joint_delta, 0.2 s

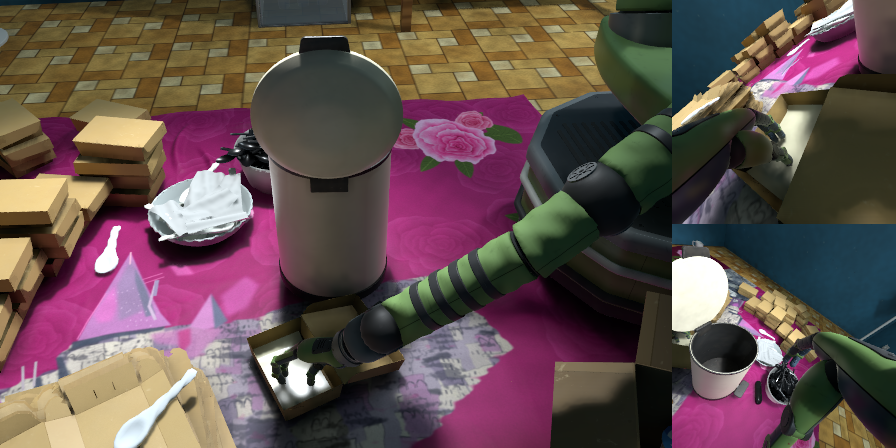R joints -79 32 -80 125 39 15 -31, 550 -182 599, 0 0 -100, 100 0 0, 118, tips 15 -28 141, 23 110 144, 6 110 144. L joints 32 106 35 27 -25 16 -56, 796 324 17, 7 -2 -100, -94 33 -7, 37, tips 20 -58 143, 23 -110 144, 6 -110 144. Torso joints 15. Camera 790 982 973, -4 -76 -65, -100 7 -2

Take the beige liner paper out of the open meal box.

R500501500499500501500500 L499505498493499503500517t497516504i500500500m500499500
